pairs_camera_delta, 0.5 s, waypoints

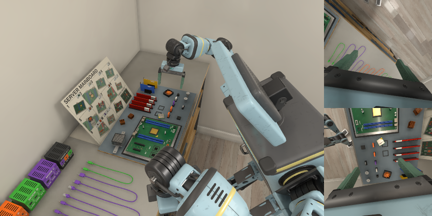R 45 -130 1212, -8 79 61, -98 -19 11, 110. L 7 281 642, 0 72 69, 18 68 -71, 110. Base. Camera 947, 0 -72 -69

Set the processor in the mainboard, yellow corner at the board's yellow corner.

R: position x=-16 y=+45 z=+14 rotation rx=-2.4 ry=+14.2 rz=+6.9 | L: position x=+0 y=+0 z=+0 | base forward=+0 left=+0 turn_left=+0.0
